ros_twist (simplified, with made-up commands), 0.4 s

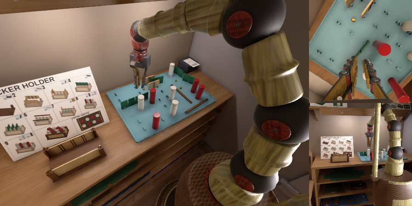R 626 113 952, -1 1 -100, -72 -70 0, 15. Base. Camera 58 383 1458, 58 -38 -72, -49 -87 7

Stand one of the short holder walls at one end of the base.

twist: {linear: {x: 0.110, y: -0.187, z: -0.034}, angular: {x: -0.01, y: -0.02, z: -1.22}}
gripper: {position: 0.015}
cmd_vel: {linear: {x: 0.000, y: 0.000}, angular: {z: 0.000}}
